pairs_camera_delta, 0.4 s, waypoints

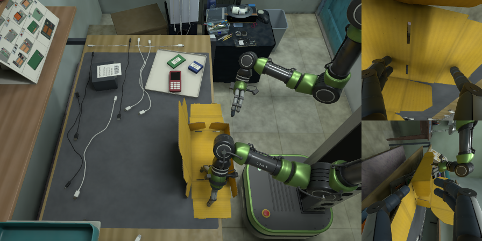R 239 -43 1220, -27 92 -29, 1 -30 -95, 49, tips 0 -34 145, 12 32 147, -12 32 147. L 105 262 1088, -22 49 84, 9 87 -49, 119, tips 0 68 145, 12 -68 146, -12 -67 146. Base. Camera 1890, -1 -51 -86

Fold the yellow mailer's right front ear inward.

R: position x=+1 y=-8 z=+86 rotation rx=-14.0 ry=+6.1 rz=+9.8 grip=+1 thumb thumb_x=+0 thumb_y=-1 thumb_z=+0 index index_x=+0 index_y=+0 index_z=+0 middle middle_x=+0 middle_y=+0 middle_z=+0 | L: position x=+4 y=+12 z=+16 rotation rx=-1.4 ry=+0.1 rz=-0.1 grip=-14 thumb thumb_x=+0 thumb_y=-16 thumb_z=+4 index index_x=+0 index_y=+43 index_z=+3 middle middle_x=+0 middle_y=+0 middle_z=+1 | base forward=+0 left=+0 turn_left=+0.0
